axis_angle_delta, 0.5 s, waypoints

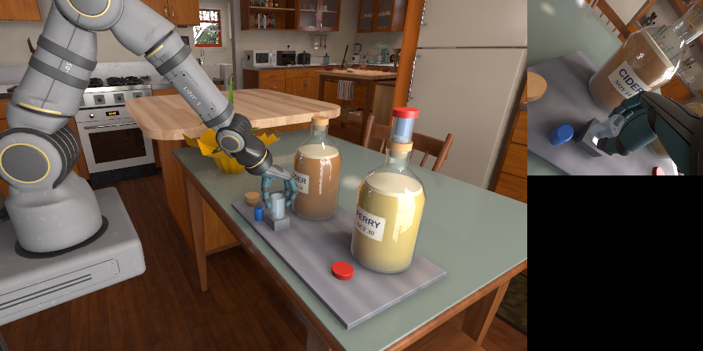R 497 -76 76, 0 0 -100, 98 -17 0, 31, tips 13 16 105, 18 59 105, 3 60 105. Base. Camera 116 -607 423, 50 78 -39, 84 -54 -1

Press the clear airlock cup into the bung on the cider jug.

position: -0.4 0.0 3.2; gripper: 1.4; thumb: 0.1 1.6 -0.4; index: -0.1 -1.0 -0.3; middle: 0.0 -0.7 -0.2
base: 0.0 0.0 0.0
